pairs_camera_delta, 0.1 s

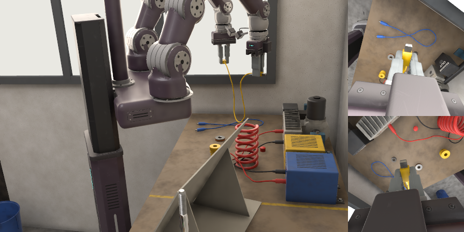R 310 -162 1473, 7 93 35, -62 31 -72, 16. L 212 -236 1698, 6 93 35, 100 -8 5, 16. Base. Camera 1450, -7 -94 -35

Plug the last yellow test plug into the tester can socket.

R: position x=-2 y=+3 z=-4 rotation rx=-0.2 ry=-2.1 rz=-0.7 grip=-16 | L: position x=+5 y=+4 z=-8 rotation rx=+0.3 ry=+5.4 rz=+2.0 grip=-15 | base forward=+0 left=+0 turn_left=+0.0
